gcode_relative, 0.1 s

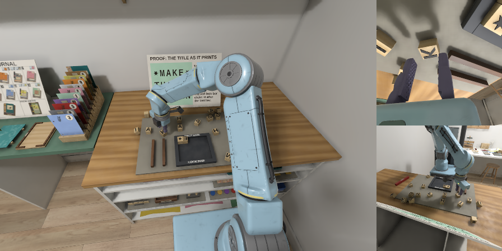R 536 228 60, 0 0 -100, -80 -60 0, 36. Camera 19 175 620, 68 -8 -72, -12 -99 0

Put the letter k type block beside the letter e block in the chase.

G91 G1 X-0.3 Y-0.6 Z-6.3
